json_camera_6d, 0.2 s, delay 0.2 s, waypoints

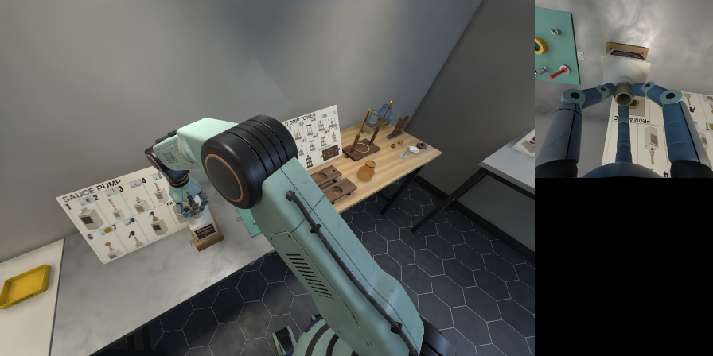R -261 109 698, 3 68 74, -99 12 -7, 25, tips 0 -22 146, 18 10 146, -17 9 145. Base. Camera 794, 0 -67 -74
{"arm": {"position": [-0.261, 0.109, 0.698], "rotation": [0.135, 0.728, -0.673, -0.990, 0.117, -0.072], "gripper": 0.025, "thumb": [0.000, -0.022, 0.146], "index": [0.018, 0.010, 0.146], "middle": [-0.017, 0.009, 0.145]}, "base": [0.000, 0.000, 0.000]}

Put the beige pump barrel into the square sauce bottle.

{"arm": {"position": [-0.261, 0.109, 0.699], "rotation": [0.135, 0.729, -0.671, -0.990, 0.117, -0.073], "gripper": 0.034, "thumb": [0.000, -0.025, 0.146], "index": [0.023, 0.014, 0.147], "middle": [-0.022, 0.013, 0.147]}, "base": [0.000, 0.000, 0.000]}
